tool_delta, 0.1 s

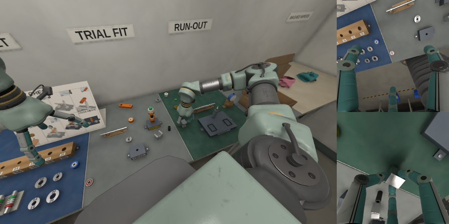R 97 571 449, 0 100 0, 36 0 -93, 27, tips 0 -18 145, 21 10 146, -20 10 145. L -365 323 194, -1 100 0, 83 0 55, 142, tips 0 82 147, 71 -41 147, -71 -41 147. Base. Camera 615, 0 73 68, 100 0 0

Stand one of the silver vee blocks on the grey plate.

R500489496500500500485t500505498i487495494m512495495 L500500500500500500500 B500500500
